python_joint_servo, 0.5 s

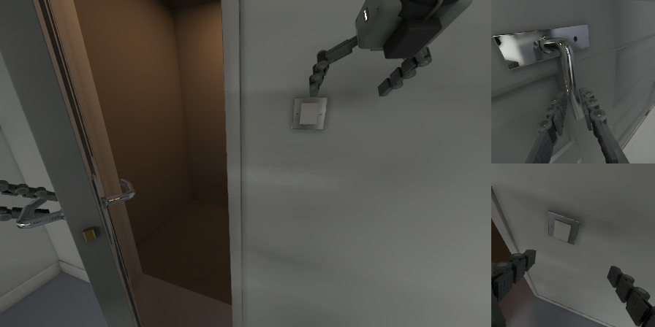R joints 36 130 21 127 -78 89 68, 368 -381 1236, 70 -47 -54, -56 -83 0, 116. L joints 61 57 -33 101 -76 74 -118, 604 191 1019, 39 -72 -58, -21 54 -82, 25. Torso joints 294. Camera 151 -43 1199, 84 -44 -30, -46 -89 0
right.servo_j([0.624, 2.265, 0.374, 2.224, -1.354, 1.551, 1.195])
right.gripper.move(0.116)
left.servo_j([1.073, 1.002, -0.571, 1.763, -1.332, 1.300, -2.067])
left.gripper.move(0.025)
torso.move(0.294)

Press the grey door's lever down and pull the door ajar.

left.servo_j([1.074, 1.029, -0.552, 1.761, -1.305, 1.320, -2.076])
left.gripper.move(0.060)
